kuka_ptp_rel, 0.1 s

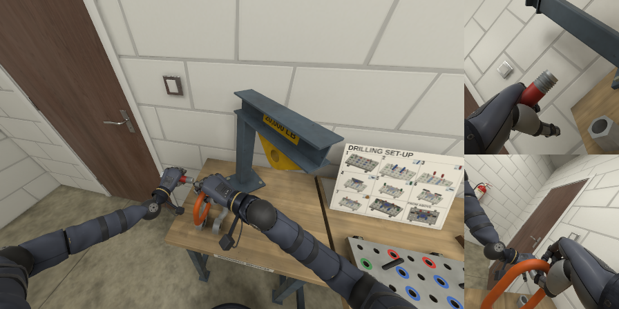R joints 29 17 -56 120 21 -38 15, 435 147 218, 36 61 -71, 35 61 71, 0, tips 19 38 109, 20 48 107, 6 45 64, -10 41 60, -21 40 54. L joints 29 57 -63 95 108 35 -56, 622 286 97, 81 -5 -58, -55 23 -80, 16, tips 26 -7 127, 20 -39 66, 5 -37 67, -10 -31 67, -20 -30 67. Torso joints 744. Base. Camera 137 11 645, 76 7 -64, 10 -100 0

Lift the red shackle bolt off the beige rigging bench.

R: PTP_REL {A1 0.74, A2 1.39, A3 -1.04, A4 -0.67, A5 2.44, A6 1.92, A7 -1.09}
R: SET_thumb({thumb_x -0.4, thumb_y -1.2, thumb_z 0.6})
R: SET_index({index_x -0.8, index_y 1.1, index_z 0.6})
R: SET_middle({middle_x 0.0, middle_y -0.7, middle_z 3.0})
R: SET_ring({ring_x 0.0, ring_y 0.1, ring_z 1.5})
R: SET_little({little_x 0.3, little_y -0.9, little_z 2.4})
L: PTP_REL {A1 -0.13, A2 0.14, A3 0.03, A4 -0.07, A5 -0.40, A6 0.02, A7 0.53}
L: GRIP(14.3)
